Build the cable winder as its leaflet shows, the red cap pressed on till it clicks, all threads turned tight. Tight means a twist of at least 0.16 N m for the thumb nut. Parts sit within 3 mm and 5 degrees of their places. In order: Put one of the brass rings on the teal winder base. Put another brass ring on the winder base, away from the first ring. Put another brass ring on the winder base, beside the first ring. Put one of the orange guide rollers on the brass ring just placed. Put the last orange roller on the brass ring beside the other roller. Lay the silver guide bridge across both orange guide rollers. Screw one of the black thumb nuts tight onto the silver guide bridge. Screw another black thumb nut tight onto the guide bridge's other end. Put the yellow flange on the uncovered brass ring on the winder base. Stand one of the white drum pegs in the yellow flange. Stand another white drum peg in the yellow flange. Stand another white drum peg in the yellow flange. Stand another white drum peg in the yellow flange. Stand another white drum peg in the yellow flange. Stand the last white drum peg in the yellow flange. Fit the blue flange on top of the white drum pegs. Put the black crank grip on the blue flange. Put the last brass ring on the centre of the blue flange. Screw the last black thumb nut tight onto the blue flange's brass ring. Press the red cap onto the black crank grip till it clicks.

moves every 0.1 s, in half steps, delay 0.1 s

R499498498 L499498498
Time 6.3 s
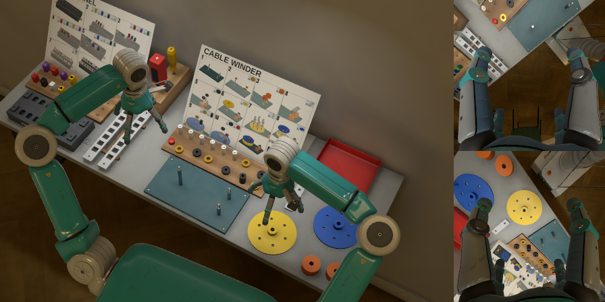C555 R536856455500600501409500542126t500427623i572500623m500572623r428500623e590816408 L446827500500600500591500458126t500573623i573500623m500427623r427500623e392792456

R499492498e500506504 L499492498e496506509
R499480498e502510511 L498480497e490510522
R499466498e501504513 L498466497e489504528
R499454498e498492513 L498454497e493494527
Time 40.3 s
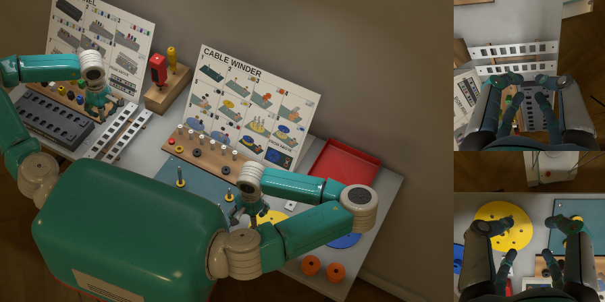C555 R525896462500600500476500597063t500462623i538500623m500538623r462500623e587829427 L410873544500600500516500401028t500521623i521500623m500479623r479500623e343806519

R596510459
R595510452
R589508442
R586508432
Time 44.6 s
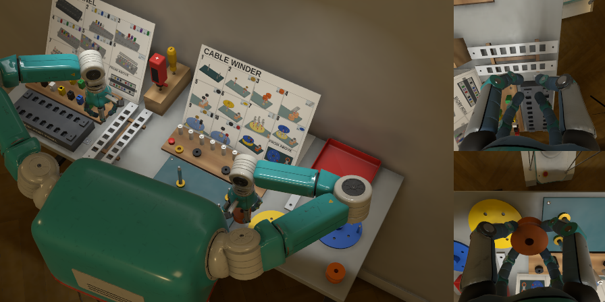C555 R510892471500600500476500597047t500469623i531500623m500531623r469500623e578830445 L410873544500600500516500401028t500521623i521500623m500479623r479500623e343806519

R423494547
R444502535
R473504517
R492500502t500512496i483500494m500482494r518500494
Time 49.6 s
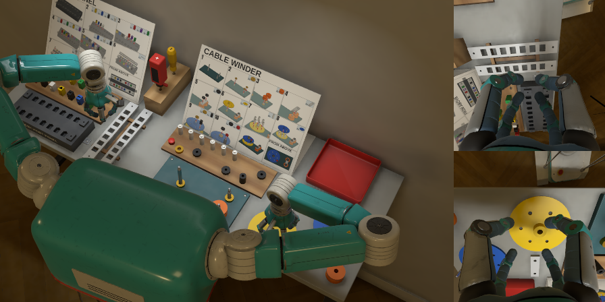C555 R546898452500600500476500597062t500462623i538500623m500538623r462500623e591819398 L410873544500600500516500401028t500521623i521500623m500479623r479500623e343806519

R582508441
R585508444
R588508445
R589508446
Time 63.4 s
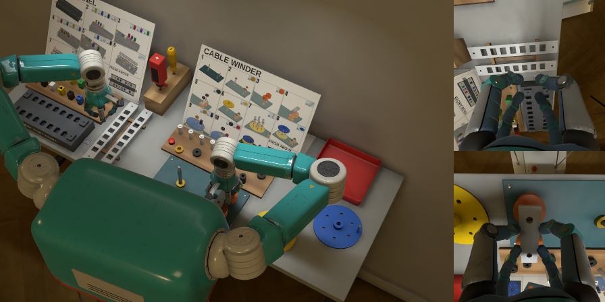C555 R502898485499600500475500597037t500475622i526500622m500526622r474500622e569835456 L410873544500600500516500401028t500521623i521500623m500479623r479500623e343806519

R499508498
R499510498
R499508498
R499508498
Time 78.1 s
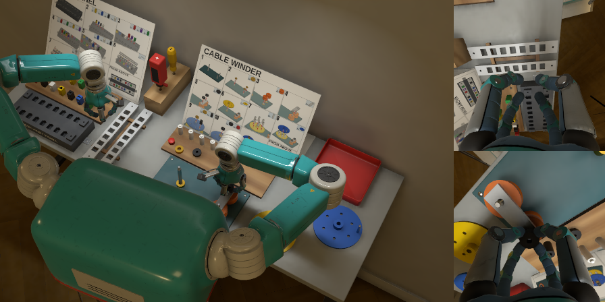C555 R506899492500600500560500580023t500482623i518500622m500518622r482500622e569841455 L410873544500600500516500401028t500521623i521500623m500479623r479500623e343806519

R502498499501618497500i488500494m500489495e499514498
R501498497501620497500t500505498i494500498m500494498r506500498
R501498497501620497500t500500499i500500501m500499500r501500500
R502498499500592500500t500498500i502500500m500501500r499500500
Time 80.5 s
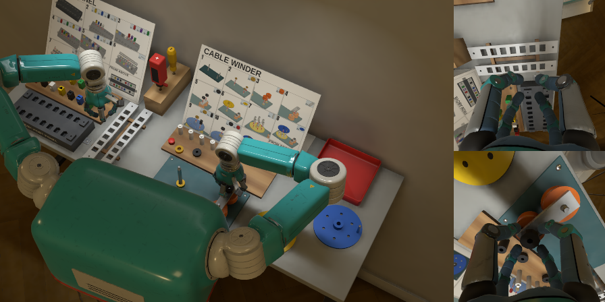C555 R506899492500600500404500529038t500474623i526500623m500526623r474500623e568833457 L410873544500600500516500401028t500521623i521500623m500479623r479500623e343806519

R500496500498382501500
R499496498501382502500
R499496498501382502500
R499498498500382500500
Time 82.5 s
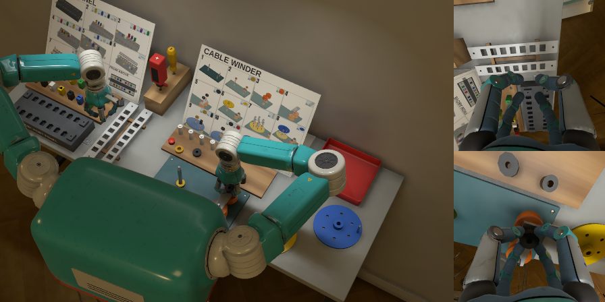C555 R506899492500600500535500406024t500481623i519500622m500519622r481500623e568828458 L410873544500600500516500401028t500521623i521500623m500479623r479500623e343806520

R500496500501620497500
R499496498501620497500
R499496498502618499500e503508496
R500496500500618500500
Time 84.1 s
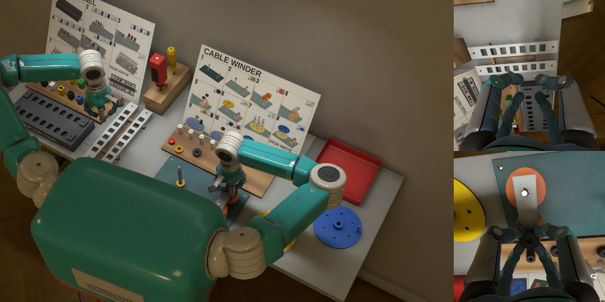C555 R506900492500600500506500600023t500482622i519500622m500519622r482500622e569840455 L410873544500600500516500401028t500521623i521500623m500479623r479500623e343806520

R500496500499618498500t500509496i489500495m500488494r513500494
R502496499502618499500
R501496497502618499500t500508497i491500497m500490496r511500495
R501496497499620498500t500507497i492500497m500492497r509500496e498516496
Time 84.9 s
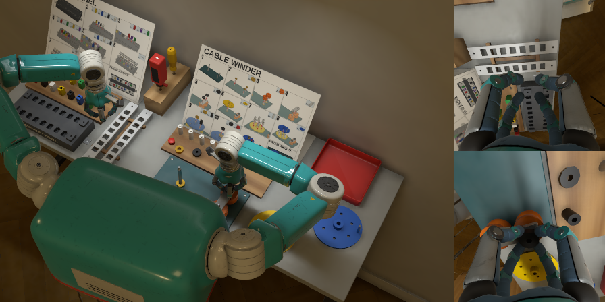C555 R506900492500600500599500487026t500479623i520500622m500519622r480500623e568849453 L410873544500600500516500401028t500521623i521500623m500479623r479500623e343806520

Rt500496500i504500500m500505500r496500500
Rm500503500
Rt500497500m500503500r496500500
R499498498500478500500i502500501m500503501
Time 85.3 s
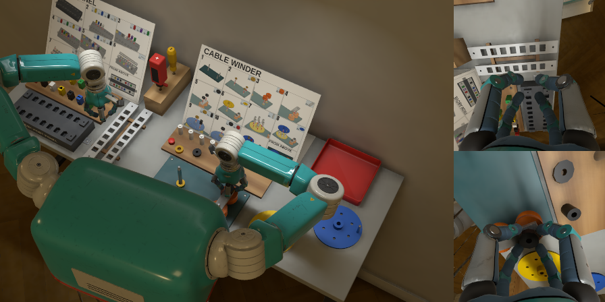C555 R506900492500600500599500484034t500476623i524500622m500523622r477500623e567849453 L410873544500600500516500401028t500521623i521500623m500479623r479500623e343806520

R499498498500432500500
R500496500501396502500t500499500i502500501
R499496498501384502500r499500500e505474504
R499498498501382502500m500501500
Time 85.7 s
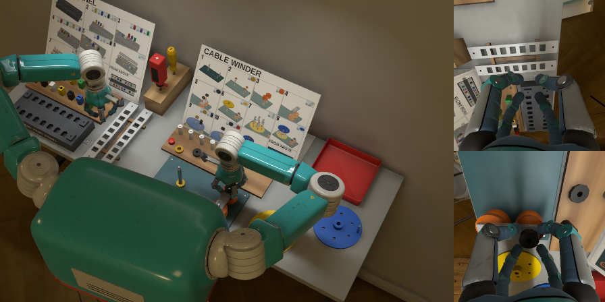C555 R506900492500600500587500549037t500474623i525500623m500525623r475500623e568845454 L410873544500600500516500401028t500521623i521500623m500479623r479500623e343806520

R499498498498384501500
R500498500498382501500
R500496500500380500500
R499496498501382502500
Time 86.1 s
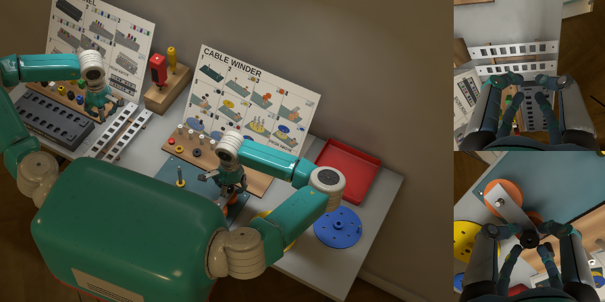C555 R506900493500600500518500598038t500474623i526500623m500526623r474500623e568841455 L410873544500600500516500401028t500521623i521500623m500479623r479500623e343806520

R501498497499382503500
R499498498498384501500e501478506
R499496498500382500500
R499496498501382502500
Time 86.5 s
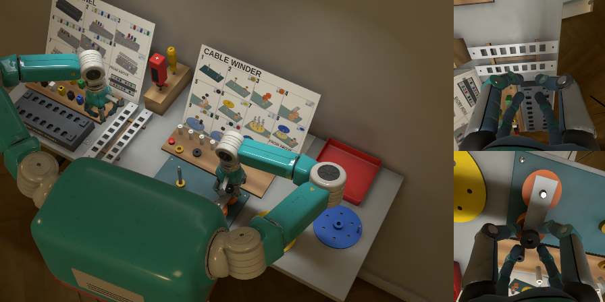C555 R506900492500600500426500568038t500474623i526500623m500526623r474500623e568837456 L410873544500600500516500401028t500521623i521500623m500479623r479500623e343806520

R499498498501384502500
R500498500500384500500
R500496500500382500500
R499496498498382501500
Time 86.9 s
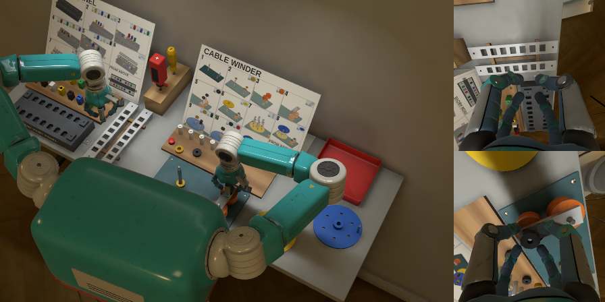C555 R506900492500600500400500497038t500474623i526500623m500526623r474500623e568834456 L410873544500600500516500401028t500521623i521500623m500479623r479500623e343806520

R499498498498382501500e498480505
R499498498501382502500
R499496498501382502500
R499496498500384500500
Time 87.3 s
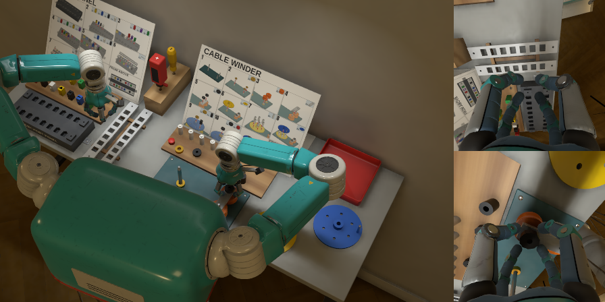C555 R506899492500600500439500421038t500474623i526500623m500526623r474500623e568830457 L410873544500600500516500401028t500521623i521500623m500479623r479500623e343806520

R499498498500384500500
R499498498499384503500
R500498500499382503500
R500498500501380502500t500505500i495500500m500495500r505500500e496482505
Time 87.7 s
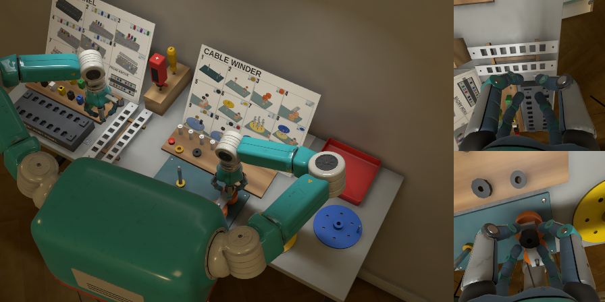C555 R506900492500600499523500403038t500474623i526500623m500526623r474500623e568829458 L410873544500600500516500401028t500521623i521500623m500479623r479500623e343806520

R499496498500384500500
R499496498500406500500t500505500i495500500m500495500
R499498498501450502500t500505500i495500500m500495500r505500500
Rt500503499i496500499m500496499r504500499
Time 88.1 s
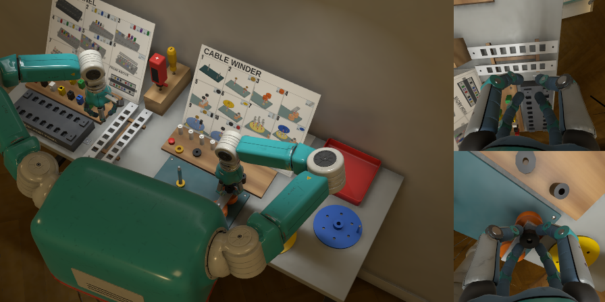C555 R506900492500600500577500437028t500480623i521500623m500521623r479500623e567826458 L410873544500600500516500401028t500521623i521500623m500479623r479500623e343806520

Rt500506497i491500496m500491496r509500496
Rt500509495i486500493m500486493r513500493
R501498497499524498500t500510495i486500493m500486493r514500493
R501496497499570498500t500509496r513500494
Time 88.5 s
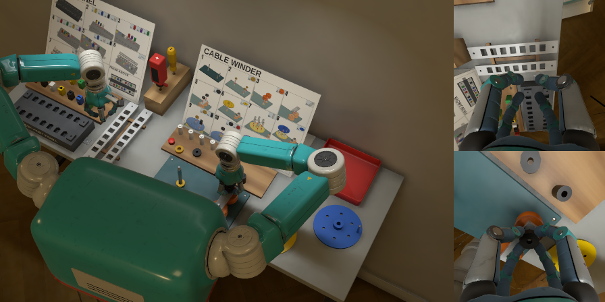C555 R506900492500600500573500432024t500481622i519500622m500519622r481500622e567826458 L410873544500600500516500401028t500521623i521500623m500479623r479500623e343806520

R499496498502604499500
R499496498502616499500
R501496497500618500500
R499496498499616498500
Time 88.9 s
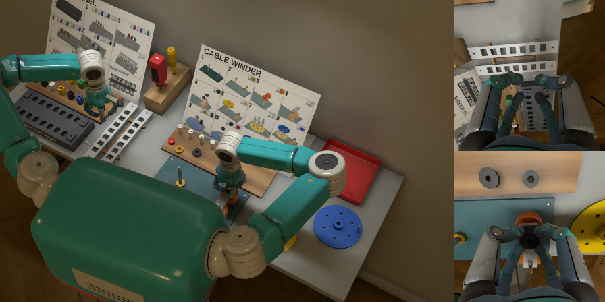C555 R506900492499600500499500400024t500482622i518500622m500519622r481500622e568829457 L410873544500600500516500401028t500521623i521500623m500479623r479500623e343806520

R499496498499616498500
R499496498501618497500e500504500
R499496498501618497500
R499496498500618500500
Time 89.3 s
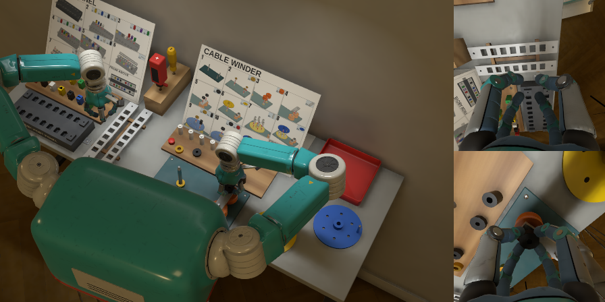C555 R506900492500600500422500437024t500482622i518500622m500519622r481500622e568831457 L410873544500600500516500401028t500521623i521500623m500479623r479500623e343806520

R500496500500618500500
R500496500501618497500
R499496498501618497500
R499496498500618500500
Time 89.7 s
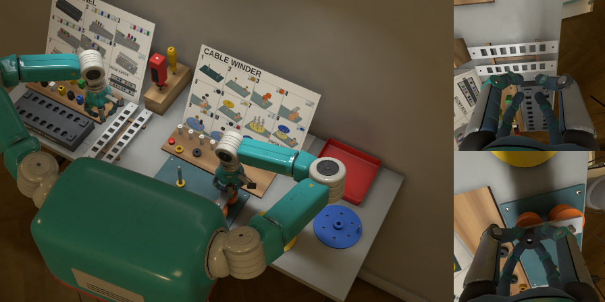C555 R506900492500600500402500520024t500482622i519500622m500519622r481500622e568835456 L410873544500600500516500401028t500521623i521500623m500479623r479500623e343806520

R500496500500618500500e501510497
R500496500501618497500
R500496500501620497500
R502496499500618500500
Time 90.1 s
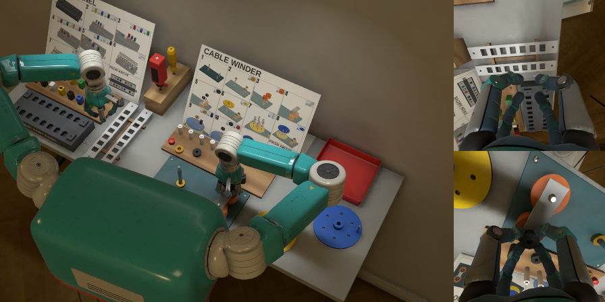C555 R506900492500600500454500589024t500482622i519500622m500519622r482500622e568838456 L410873544500600500516500401028t500521623i521500623m500479623r479500623e343806520

R502496499500618500500
R502496499501618497500
R502496499501618497500
R502496499502618499500e500514496
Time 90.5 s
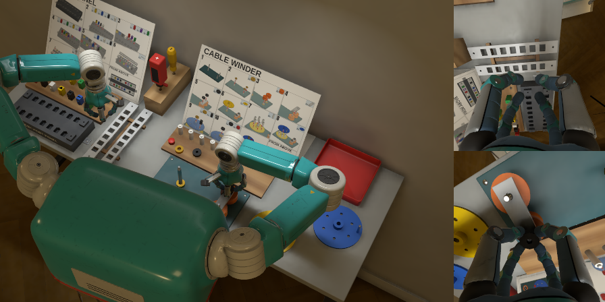C555 R506900492500600500540500592024t500482622i519500622m500519622r482500622e568842454 L410873544500600500516500401028t500521623i521500623m500479623r479500623e343806520

R502496499502618499500
R502496499499618498500
R502496499499620498500t500505498i493500497m500493497r507500497
R501496497501618497500t500501500i499500500m500499500r501500500
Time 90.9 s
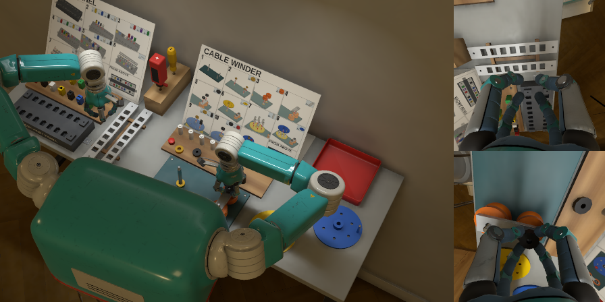C555 R506900492500600499596500527024t500481623i519500622m500519622r481500622e568847453 L410873544500600500516500401028t500521623i521500623m500479623r479500623e343806520

R501496497502596499500t500499500i501500500m500501500r499500500
R501498497500550500500t500497500i503500500m500503500r498500500
Rt500497500i504500500m500504500r496500500
Rt500497500m500504500
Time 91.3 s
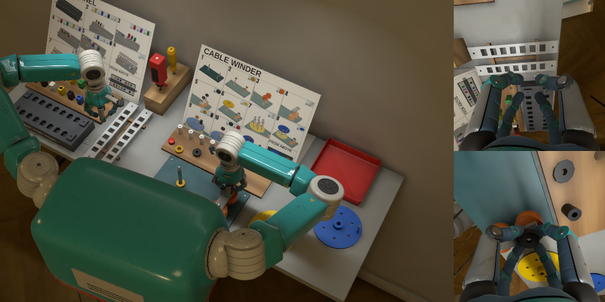C555 R506900492500600500599500483029t500478623i521500623m500521622r479500622e567850452 L410873544500600500516500401028t500521623i521500623m500479623r479500623e343806520

Rt500497500i503500500r497500500
R499496498500494500500i503500500m500503500r497500500
R499496498500456500500t500498500e501482506
R500498500500410500500
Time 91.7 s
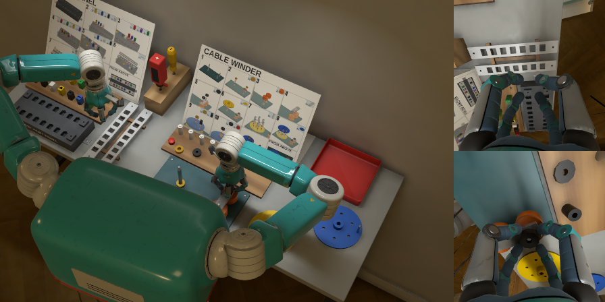C555 R506900492500600499600500497035t500475623i525500623m500524622r476500622e568848453 L410873544500600500516500401028t500521623i521500623m500479623r479500623e343806520

R500498500501386502500t500499500
R499498498501382502500
R499496498501384502500
R499496498498384501500
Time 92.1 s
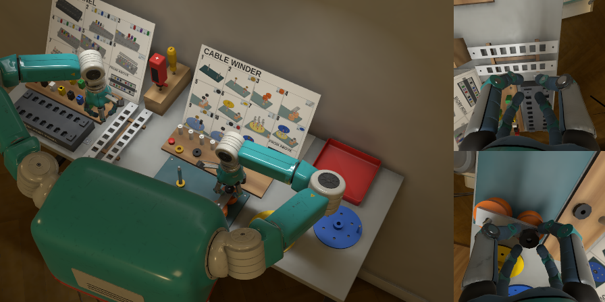C555 R506900492500600500567500574037t500474623i525500623m500525622r475500623e568844454 L410873544500600500516500401028t500521623i521500623m500479623r479500623e343806520

R499498498498382501500
R499498498501384502500r499500500e501474506
R500496500501382502500
R499496498500380500500
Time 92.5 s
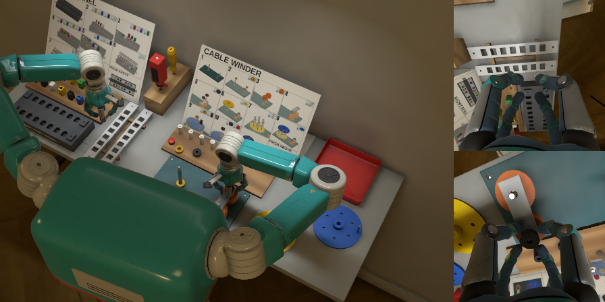C555 R507900492500600500485500599037t500474623i525500623m500525622r474500623e569838455 L410873544500600500516500401028t500521623i521500623m500479623r479500623e343806520

R499498498498382501500
R499498498498382501500m500501500
R499498498500382500500
R499496498501382502500
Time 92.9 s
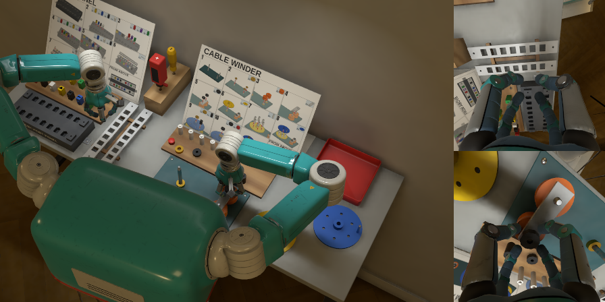C555 R506900492500600500414500551038t500474623i525500623m500526622r474500623e568836456 L410873544500600500516500401028t500521623i521500623m500479623r479500623e343806520

R500496500499382503500
R499498498498382501500
R499498498500384500500e497480506
R499498498501380502500
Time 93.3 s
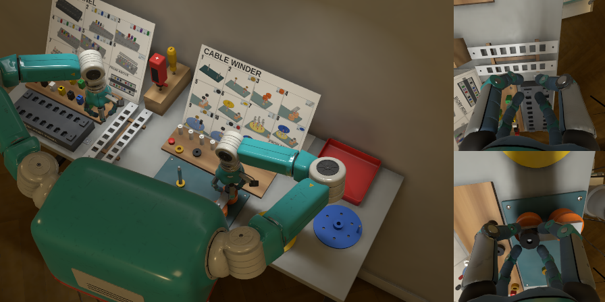C555 R506900492500600499406500466038t500474623i525500623m500526623r474500623e568832457 L410873544500600500516500401028t500521623i521500623m500479623r479500623e343806520

R500496500501382502500
R499496498501384502500
R499496498500382500500
R499498498500382500500
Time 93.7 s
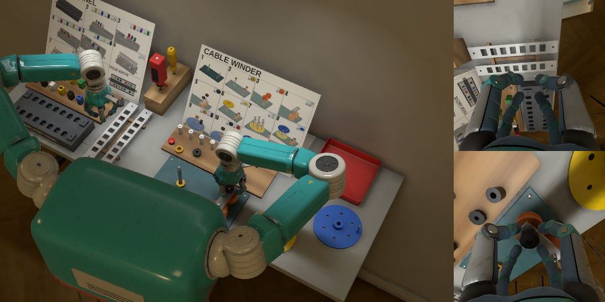C555 R506900492500600500467500405038t500474623i525500623m500526623r474500623e568830457 L410873544500600500516500401028t500521623i521500623m500479623r479500623e343806520

R500498500499382503500
R502498499499382503500t500503500i497500500m500498500r502500500
R501496497500382500500t500505500i496500500m500496500r504500500e497484504
R499496498500388500500
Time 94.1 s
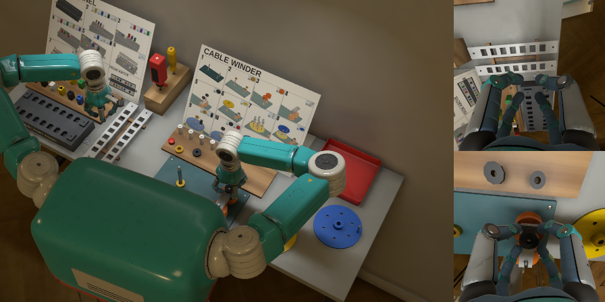C555 R507900492500600500553500415035t500477623i524500623m500525623r475500623e568827458 L410873544500600500516500401028t500521623i521500623m500479623r479500623e343806520

R497498499501428502500t500505500i496500500m500496500r504500500
R499498498501472502500t500504500i496500500m500496500r504500500
Ri496500500r504500500
Rt500499500m500496501r504500501
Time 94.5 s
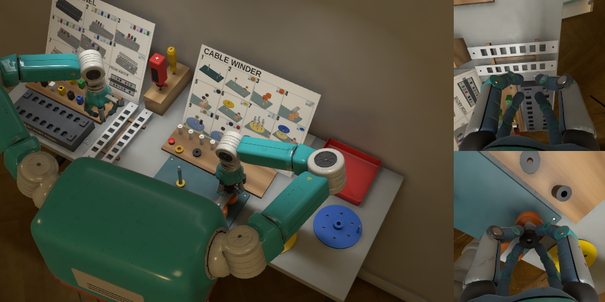C555 R506900492500600500577500437027t500480624i520500623m500521623r479500623e567826458 L410873544500600500516500401028t500521623i521500623m500479623r479500623e343806520

R501498497500506500500t500504498i495500498m500496498r504500498
R501498497499542498500t500509496i490500495m500490495r510500495
R499498498499582498500t500511495i487500494m500489494r512500494
R500498500502604499500t500509496i490500496m500493497r509500496
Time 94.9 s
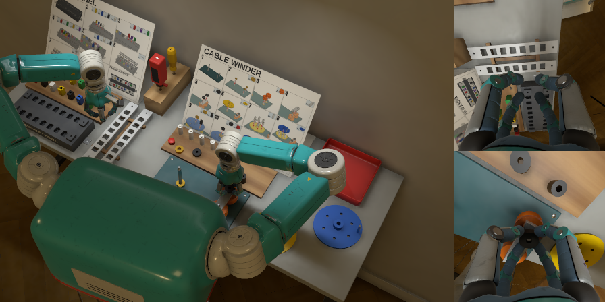C555 R506900492500600499554499416024t500481623i519500622m500519622r481500622e567827458 L410873544500600500516500401028t500521623i521500623m500479623r479500623e343806520

R500496500502610499500m500493497
R499496498499610498500i490500496m500492497e500504500
R500496500499610498500
R500496500501608497500r509499496
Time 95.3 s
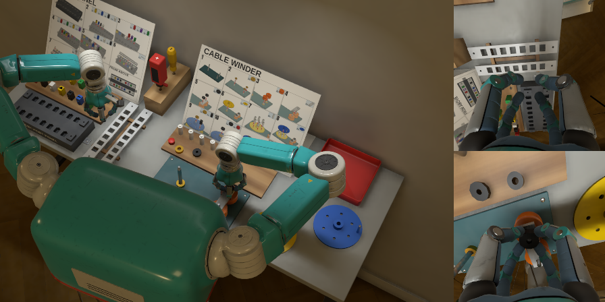C555 R506900492500600499475499403024t500481623i519500623m500519622r481500622e568829458 L410873544500600500516500401028t500521623i521500623m500479623r479500623e343806520

R499496498502610499500i490499495m500491496r509499496
R499496498502610499500i489499495r510499496
R500496500500610500500i489499495m500490496r510499496
R500496500499610498500t500509496r510499495
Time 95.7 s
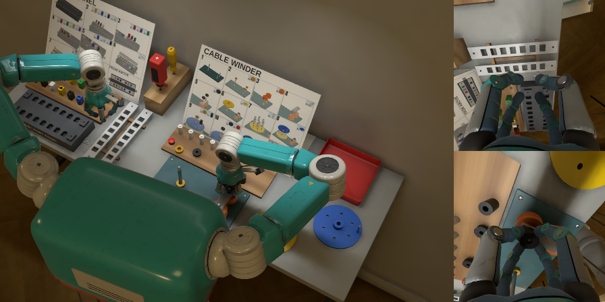C555 R506900492500600500412500452024t500481623i519500622m500519622r481500622e568832457 L410873544500600500516500401028t500521623i521500623m500479623r479500623e343806520

R499496498499610498500i488499494m500490495r510499495e500506500
R499496498501610497500t500510496i487499494m500489495r511499495
R502496499502610499500i487499494r511499495
R502496499502608499500i487499494m500488495r512499495
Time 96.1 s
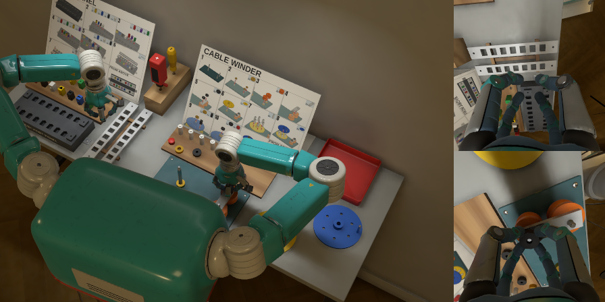C555 R506900492500600500405500532023t500482623i519500622m500519622r481500622e568835456 L410873544500600500516500401028t500521623i521500623m500479623r479500623e343806520

R499496498500610500500t500511495i486499493m500487494r513499494
R500496500499610498500i485499493r513499494
R500496500499610498500i486499493r512499494
R501496497502610499500i486499493r512499494
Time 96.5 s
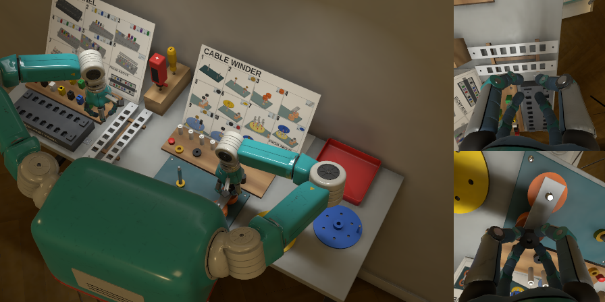C555 R506900492500600499460501592023t500482623i519500622m500519622r482500622e568838455 L410873544500600500516500401028t500521623i521500623m500479623r479500623e343806520

R502496499502608499500i486499493r512499494
R502496499499610498500i486499493m501488494r512499494e500512496
R500496500499610498500i486499493r512499495
R502496499502594499500i486499493r512499495
